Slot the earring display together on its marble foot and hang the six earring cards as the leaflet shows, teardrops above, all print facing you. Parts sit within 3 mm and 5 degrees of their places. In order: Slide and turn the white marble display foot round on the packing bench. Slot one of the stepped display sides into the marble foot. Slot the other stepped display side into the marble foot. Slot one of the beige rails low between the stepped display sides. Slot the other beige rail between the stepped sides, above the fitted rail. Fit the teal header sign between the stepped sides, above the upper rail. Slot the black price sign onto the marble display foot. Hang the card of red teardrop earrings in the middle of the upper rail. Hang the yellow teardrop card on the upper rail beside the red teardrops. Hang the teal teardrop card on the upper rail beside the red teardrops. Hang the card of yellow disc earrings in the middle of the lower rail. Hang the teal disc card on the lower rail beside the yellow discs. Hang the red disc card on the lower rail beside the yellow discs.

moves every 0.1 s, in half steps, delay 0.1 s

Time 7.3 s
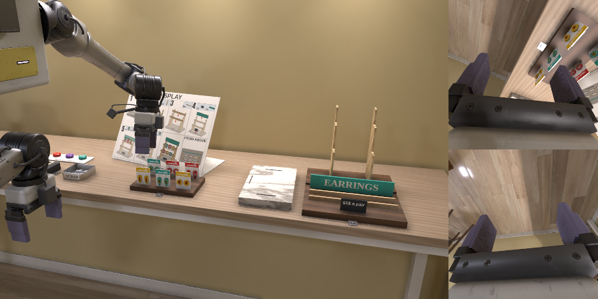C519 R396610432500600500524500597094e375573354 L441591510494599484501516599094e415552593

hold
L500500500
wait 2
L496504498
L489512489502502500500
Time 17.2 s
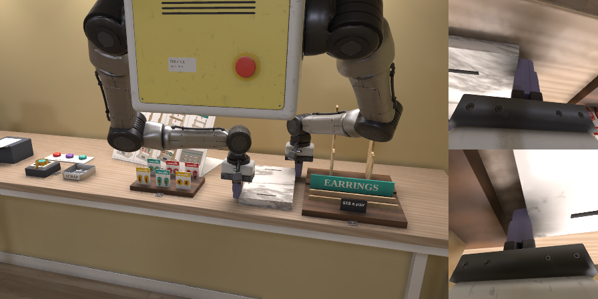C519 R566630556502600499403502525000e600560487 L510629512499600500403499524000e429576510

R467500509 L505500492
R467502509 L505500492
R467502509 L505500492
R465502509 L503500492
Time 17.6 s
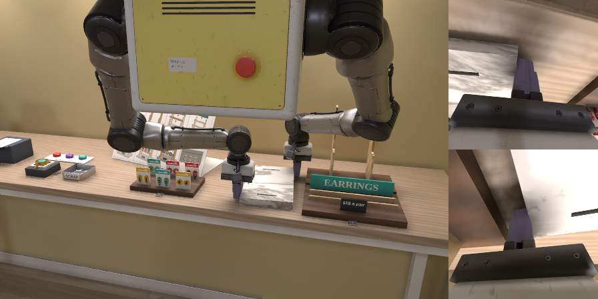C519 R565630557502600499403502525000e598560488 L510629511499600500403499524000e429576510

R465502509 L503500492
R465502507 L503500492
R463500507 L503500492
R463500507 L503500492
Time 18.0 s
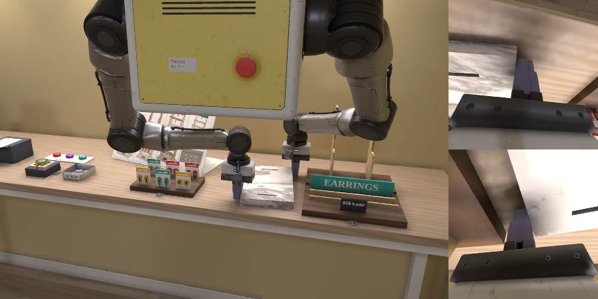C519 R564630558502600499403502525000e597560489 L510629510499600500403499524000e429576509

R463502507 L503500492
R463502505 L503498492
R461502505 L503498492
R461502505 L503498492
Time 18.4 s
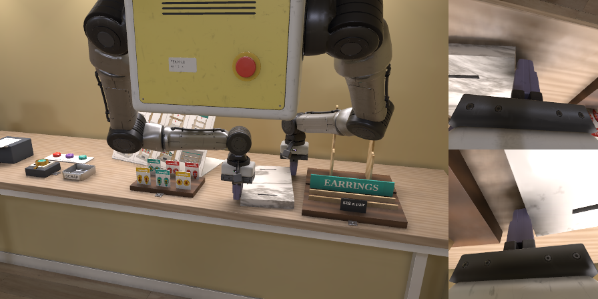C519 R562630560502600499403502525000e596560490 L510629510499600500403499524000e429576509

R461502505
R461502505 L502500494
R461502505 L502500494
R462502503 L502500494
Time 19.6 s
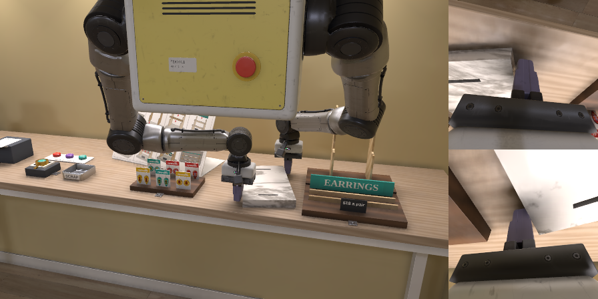C519 R558629562502600500403502525000e591560493 L511629507499600500403499524000e429577508

R460504501 L502500494
R462504501 L504500494
R462504499 L504500494
R460504499 L504500494
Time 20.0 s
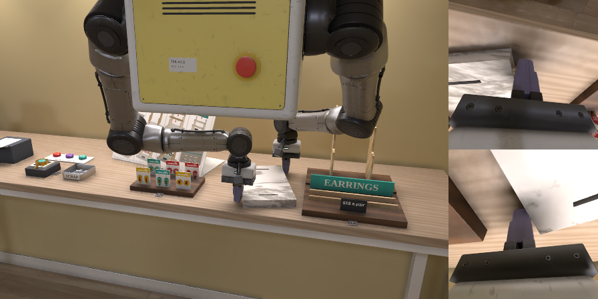C519 R556629563502600500403502525000e589560493 L511629506499600500403499524000e429577508

R460504499 L505500492
R460504499e485498509
R460504499 L504500494
R460504499 L504500494
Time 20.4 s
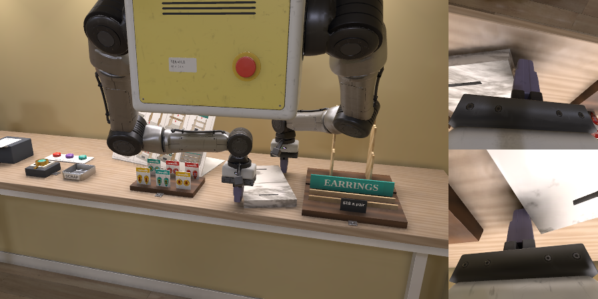C519 R554629564502600500403502525000e588560494 L511629505499600500403499524000e429578507

R460504499 L504500494
R460504499 L504498494
R460504499 L504498494
R460504497 L504498494
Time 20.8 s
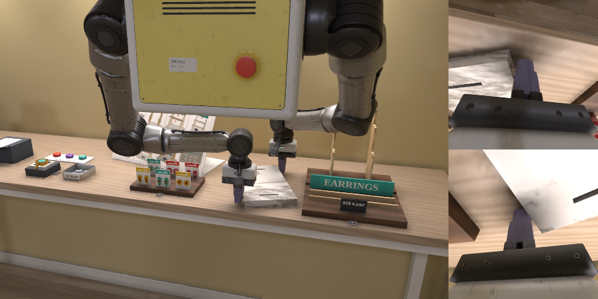C519 R552629565502600500403502525000e587559496 L511629504499600500403499524000e429578507

hold
hold
hold
L504500500
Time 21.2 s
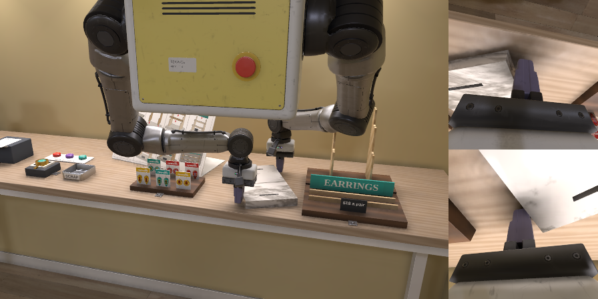C519 R551629565502600500403502525000e586559496 L511629504499600500403499525000e430578507

hold
R476504494
L508500501
R474504496 L510500501
R472504498 L510500499
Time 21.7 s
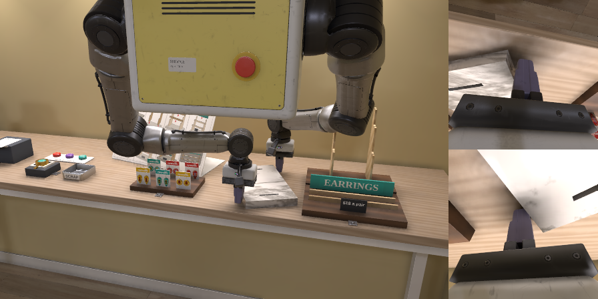C519 R550629565502600500403502525000e585559496 L511629504499600500403499525000e430578507

R468504498
R466504499 L510500497
R466504497 L510500497
R464504497 L510500497500502496500
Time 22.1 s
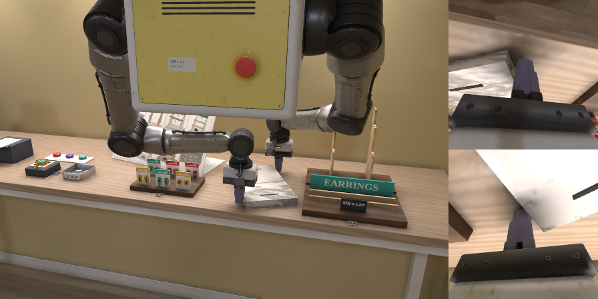C519 R550629566502600500403502525000e584559497 L512629503499600500403499524000e430578507

R464504497 L510500497
R464504495 L508500497
R462504495 L508500497
R462506495 L508500495
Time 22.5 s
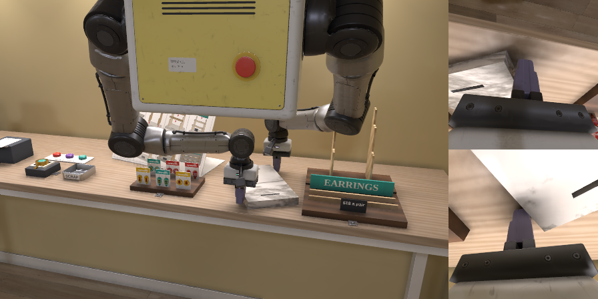C519 R548629567502600500403502525000e583559497 L512629503499600500403499524000e431578506

R462504495
R462506493 L506500494
R462506493 L506502496
R462506493 L506502496
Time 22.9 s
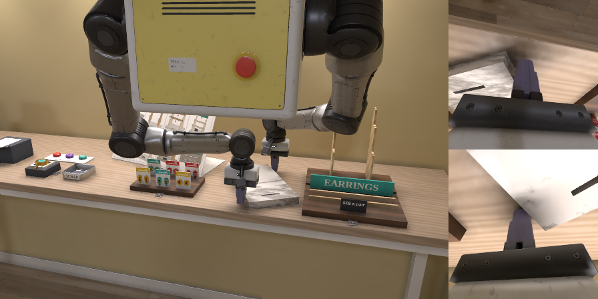C519 R546629567502600500403502525000e581559498 L513629502499600500403499524000e431579506

R462506493 L506502496
R460506493 L506502494e510498507
R460506493 L508500495
R461506491
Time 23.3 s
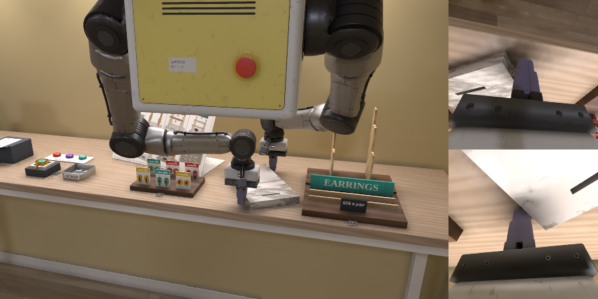C519 R545629568502600500403502525000e580559498 L513629501499600500403500525000e432579506

R463506491 L506500496
R463506491 L506500496
R463506491 L506500496
R463506491 L506500496
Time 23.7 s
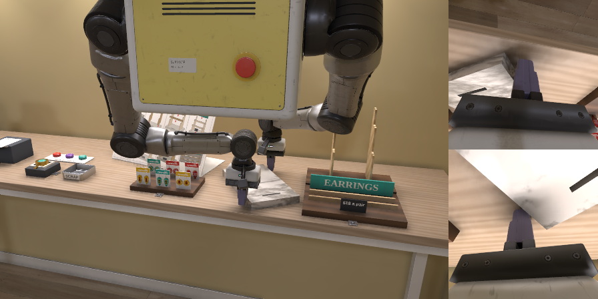C519 R543629568502600500403502525000e578559499 L514629500500600500403500525000e432579506

R465506489 L506500496
R467506489 L506500498
hold
hold
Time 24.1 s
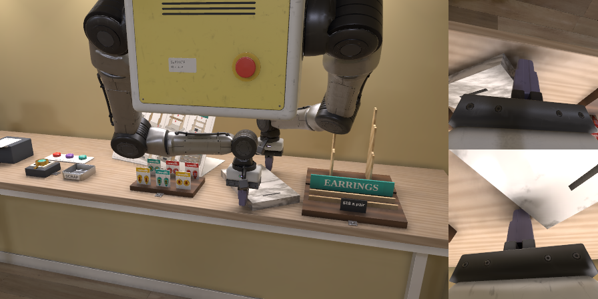C519 R541629568502600501403502525000e577559499 L514629500500600500403500525000e433579506

hold
R490504495 L500498500
R504500498 L496494500
R508480499 L494474504
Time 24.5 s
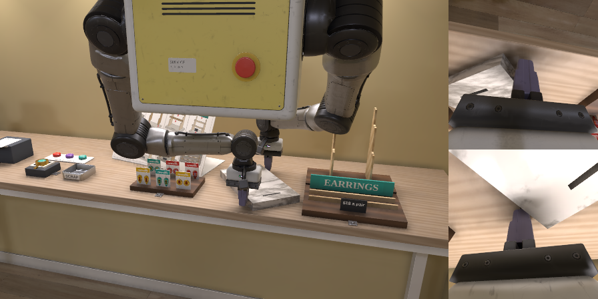C519 R540629568501600500403501525000e577559499 L514629499500600500403500525000e433579506

R513458491 L489456511
R527452466 L479456540
R541466433e594504455 L461470569
R547482407 L453484591
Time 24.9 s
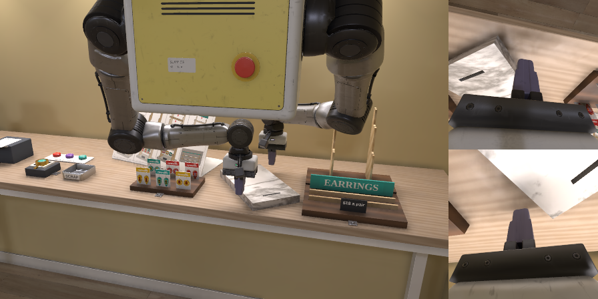C519 R544622564500600500403500525000e585558497 L511621505500600500403500525000e430577509

R546490395 L454492601
R539496391 L462498607
R529500386 L469500610
R511500385 L487500613e503468536
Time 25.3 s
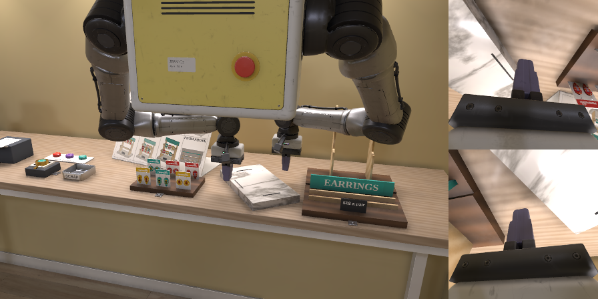C519 R553619542500600500403500525000e604561483 L502619526500600500403501525000e421569515

R493500385e545508439 L507498613e527470540
R466496395 L536494605
R443492405 L559490595
R422492418 L578488578
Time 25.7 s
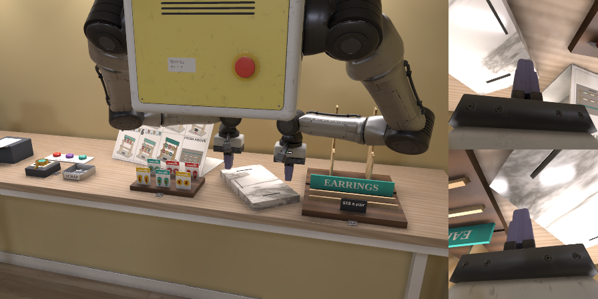C519 R549618519500600500403500525000e614563470 L506619549500600499403501525000e426563523

R409492431 L591486567
R400492444 L600488556
R395494452 L605492548
R399504460e424534520 L601500538
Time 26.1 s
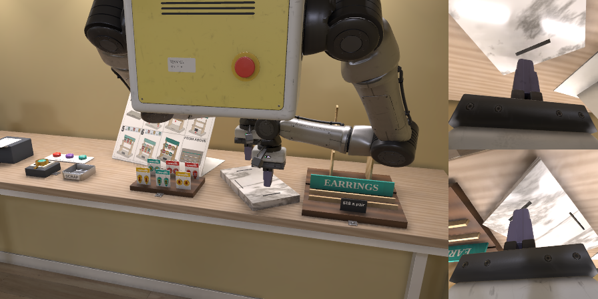C519 R533617507500600500403500525000e605571469 L522616562500600499403501525000e448559528

R408512469 L594508529
R439526481 L565522517
R469534490 L534532507
R490524495 L510526501
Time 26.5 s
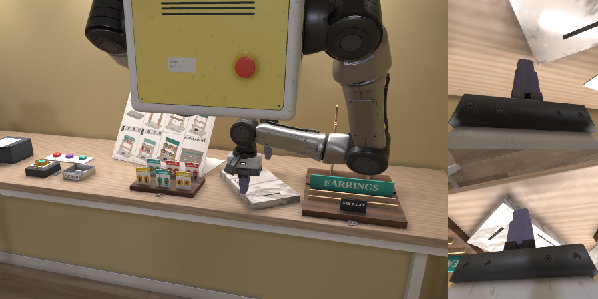C519 R514620500500600500403500525000e591577472 L541619569500600499403500525000e472553527

hold
hold
L500502498
R500502500
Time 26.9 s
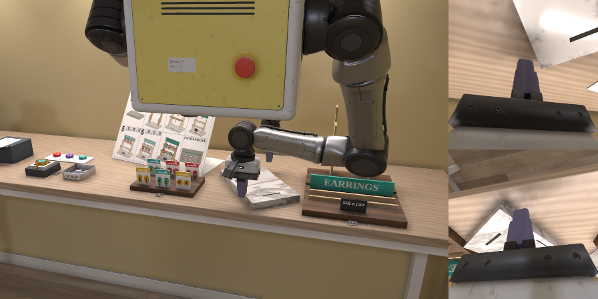C519 R513622500500600500403500525000e590578471 L542621569500600500403500525000e476553525

hold
R500510500 L500508502
R500524498 L498526500
R500536496 L498536498
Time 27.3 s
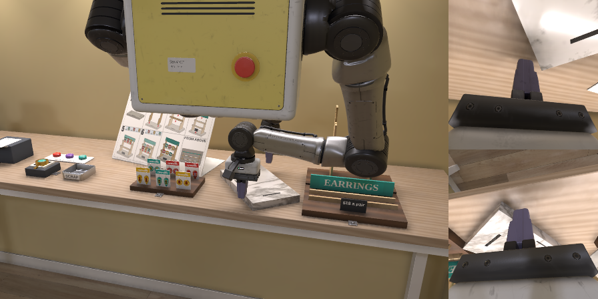C519 R513623500500600500403500525000e590578471 L541622569500600500403500525000e476554525

R500536498 L498536498
R504524502 L492524499
R512510505 L478512494
R514502503 L473504492
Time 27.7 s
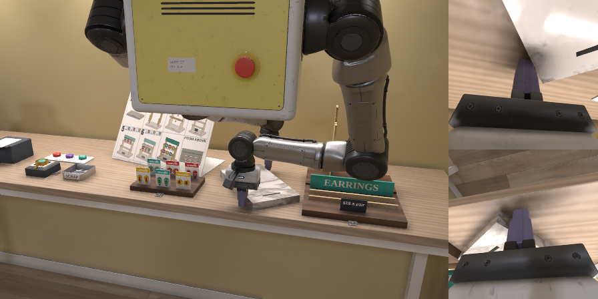C519 R514630500500600500403500525000e589579469 L541628568501600500403501525000e479555523

R510502501 L471504492
R510502503 L473506492
R510502503 L475506492
R510500503 L477506492e481500507
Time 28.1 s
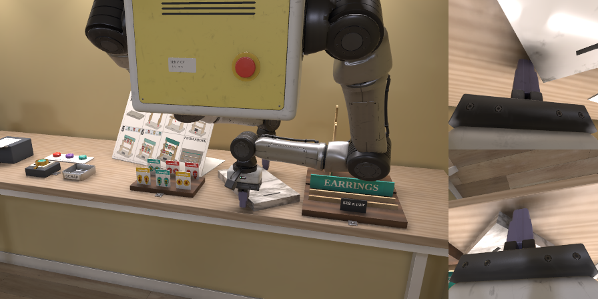C519 R515630499499600499403499525000e590579468 L538628568502600501403502525000e473557523

R510500501 L477506492
R510500501 L475506492
R510500501 L475506492
R512502501 L475506492
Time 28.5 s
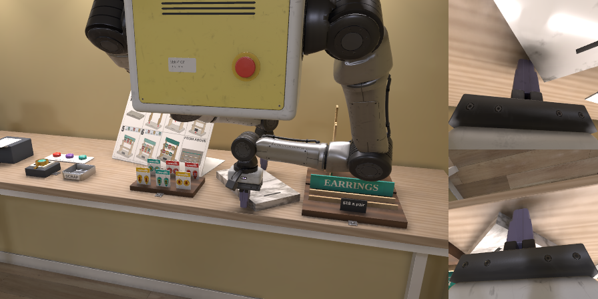C519 R515630498499600499403499525000e591579468 L537628568502600501403502525000e471557524

L475508492
R512502501 L476508494
L474508494
R512500501 L474508494
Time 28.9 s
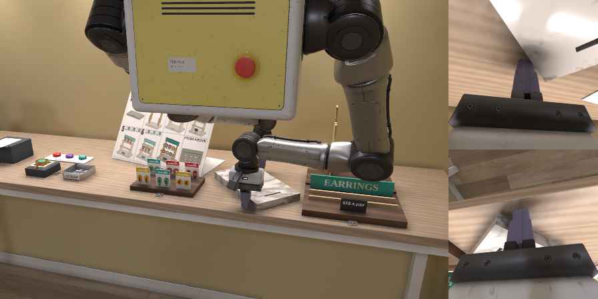C519 R516630498499600499403499525000e592579467 L535628568502600501403502525000e468558525

R512502501 L472508494
R512502501 L473508492
R512502501 L473508492
R512500501 L473508492
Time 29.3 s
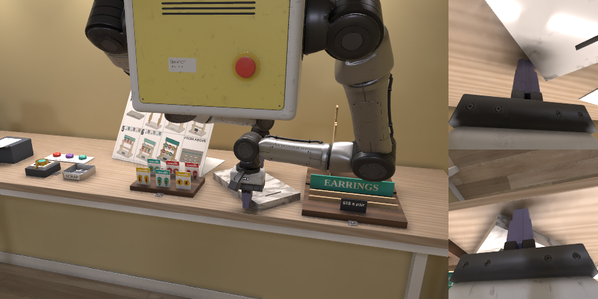C519 R517630497499600499403499525000e592579467 L533628568502600501403502525000e466558525

R512500501 L473508492
R512502501 L473508492
R512502501 L473508492
R512502501 L473508492
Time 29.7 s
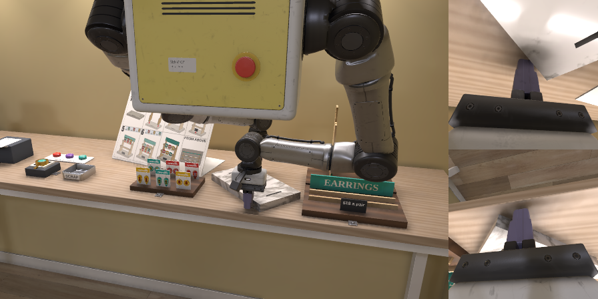C519 R518630497499600499403499525000e593579466 L531628568502600501403502525000e464559526

R514500501 L473508492
R514500501 L475508492
R514502503 L475508492
R516502503 L475508492
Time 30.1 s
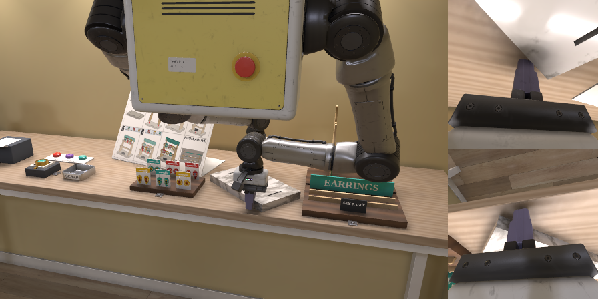C519 R519630496499600499403499525000e595579465 L529628568502600501403502525000e461559526

R518502503e516490503 L472508494
R522502504 L470508494
R526502506 L470510494
R528502506 L468510494
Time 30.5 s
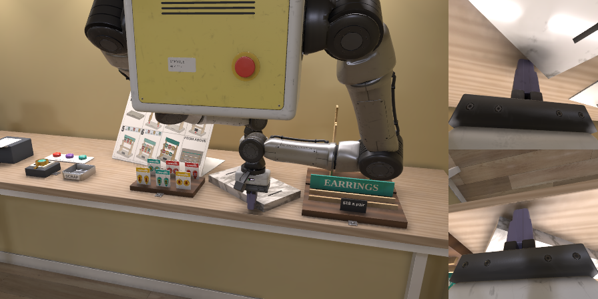C519 R520630495499600499403499524000e596578465 L527628568503600501403502525000e459560526

R529502508 L468508494
R529502508 L468510494
R531502510 L468508494
R531502510 L466508493
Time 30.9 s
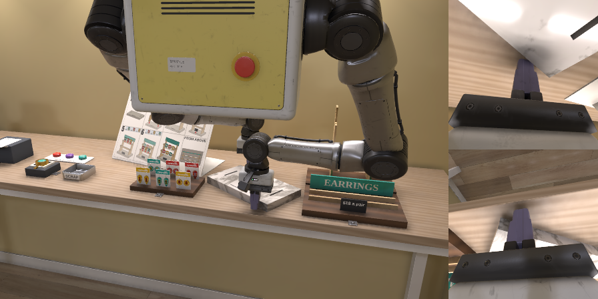C519 R523630495498600499403498524000e599577464 L524628569503600501403502525000e457560526

R531502512 L468508494
R531502512 L469508492
R531502514 L469508492
R533502515 L469508490
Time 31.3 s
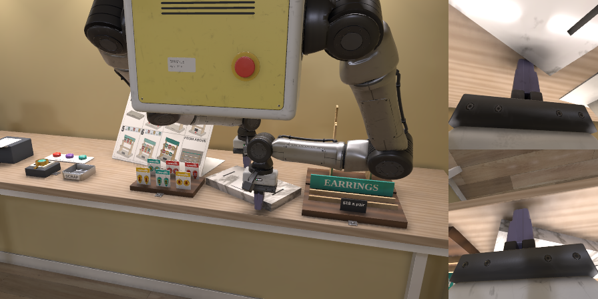C519 R526630495498600499403498524000e601576464 L521628569503600501403502525000e453561526

R533502515 L471510490
R531502514 L471510488
R531502516 L471510488
R531502516 L471510488
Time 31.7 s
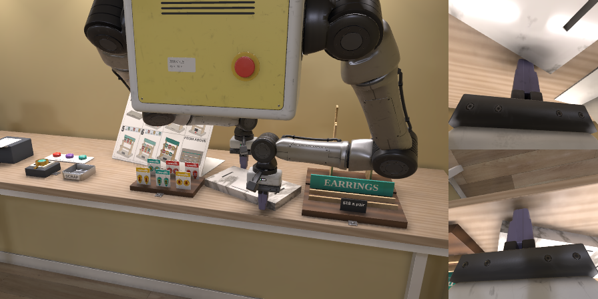C519 R529630495499600499403499524000e603575463 L518628568502600502403502525000e450561526

R531502518 L473508488
R527502518 L475508488
R523502516
L485508489
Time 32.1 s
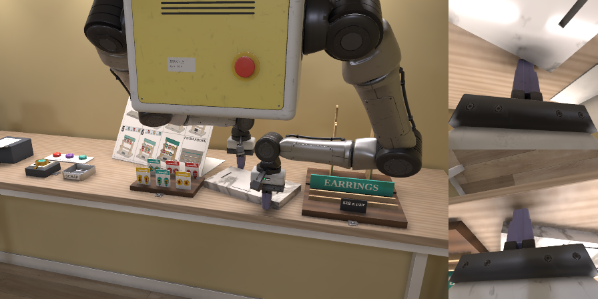C519 R531629496499600498403499525000e605574462 L516628568502600501403502525000e447561526

hold
R511502513
hold
R511502515 L493508489
R513502517
R515502519 L491508487
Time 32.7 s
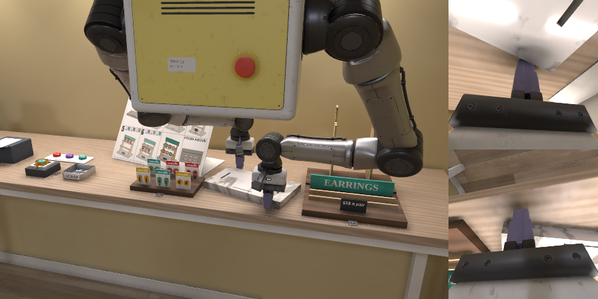C519 R532629496499600499403499525000e606574462 L515628568501600501403501525000e446562526

R519502520 L487508487
R519502520 L483508485
R521502518 L481508482
R523502518 L479508482
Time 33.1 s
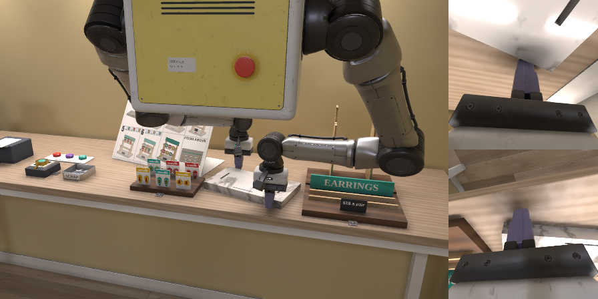C519 R533629497499600498403500525000e607574462 L513628567502600502403501525000e445562526

R525504518 L477508480
R525502520 L477508480
R525502520 L477508480
R525502520 L477508480
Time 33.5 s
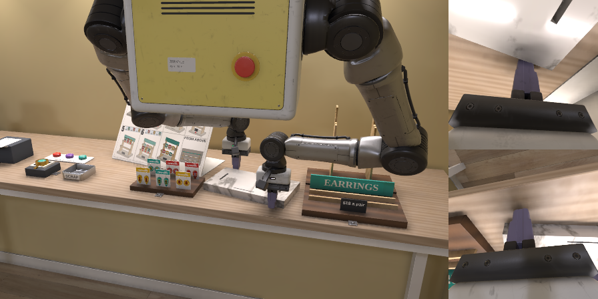C519 R536630497499600499403499525000e608573461 L511628566502600502403501525000e442562526

R527502520 L477510480
R526502522 L479510480
R526504522 L479510480e482500501
R524504522 L479508480
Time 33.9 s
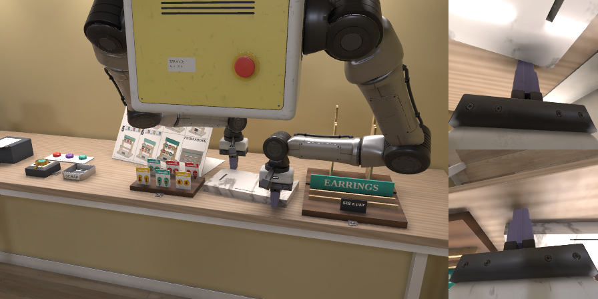C519 R538629498499600498403499525000e610572461 L509628565502600502403501525000e439563525

R524504524 L480508478
R524502524 L480508476
R522498526 L482508477
R522498526 L482508477
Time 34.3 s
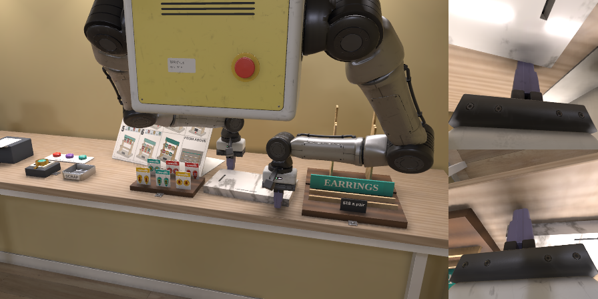C519 R540630499499600498403500525000e611571461 L506628564502600502403501525000e436562525

R522496528 L482508477
R520496528 L484508477
R518496525 L486506477
hold
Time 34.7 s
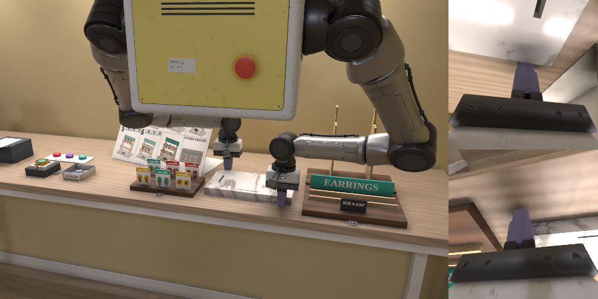C519 R543630501500600498403500525000e612570460 L504628563501600502403501525000e433563525

R508496521 L495506482
L497506484
R505496516
Re503492510
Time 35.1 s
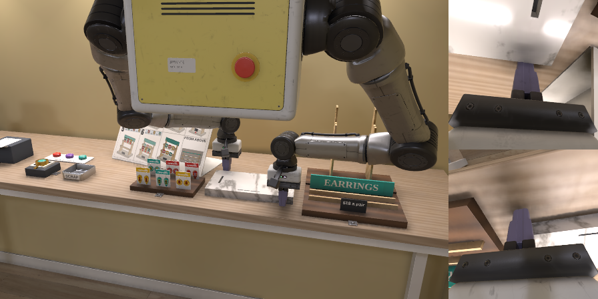C519 R544630502500600498403500525000e613570461 L503628562501600501403500525000e432563524

R502496506 L500506494
R500494496 L502502502
R500474494 L498482502
R504450498 L492454499
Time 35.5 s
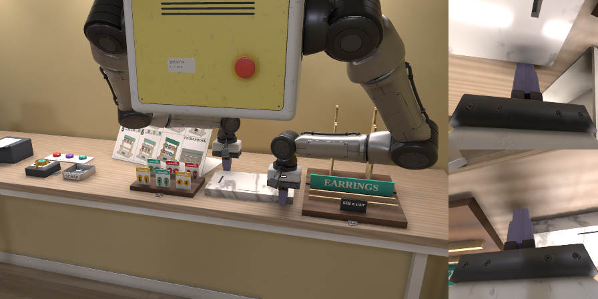C519 R544629501500600500403500525000e613569461 L503628562500600500403500525000e432563525

R519430520502500500500 L471440484502508498500
R537422535504500498524 L450440468507518492540
R551422544504500498500 L433450455511526489540
R556424551504500498500 L429458452513532487540
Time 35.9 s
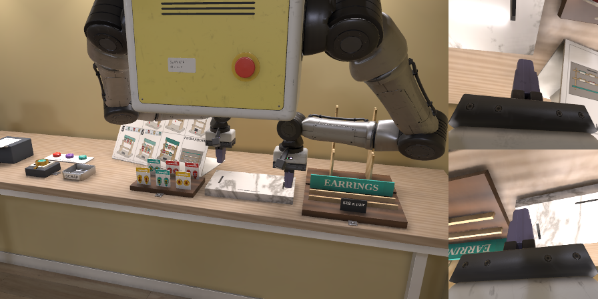C519 R550615506501600502403500525000e618564463 L495616558504600503406503533000e422560525

R562426555506500498500 L433466455513534485540
R562428555508500499500e537444511 L439472455513534485540
R562428555508500499500 L441476455515534485540
R562430557508500497500 L443478459515534485540
